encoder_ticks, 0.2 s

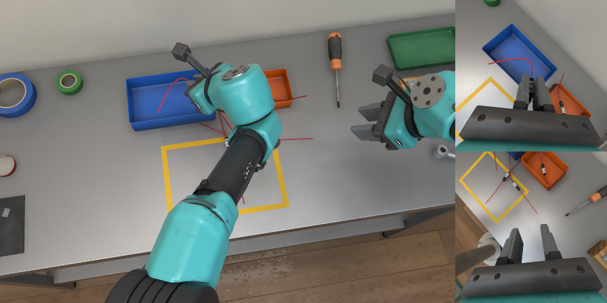R joints 1 31 88 18 42 110, 695 -263 190, 35 50 -79, 82 -58 0, 34. L joints -22 60 71 -73 55 -80, 850 39 154, 55 39 -74, 58 -82 0, 11. Camera 422 49 910, 34 -6 -94, -17 -99 0
2058,2401,3045,2248,2527,3295,34,1795,2726,2858,1219,2672,1134,11

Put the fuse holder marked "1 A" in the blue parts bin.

2058,2401,3044,2249,2527,3295,34,1818,2793,2729,1241,2723,1118,0
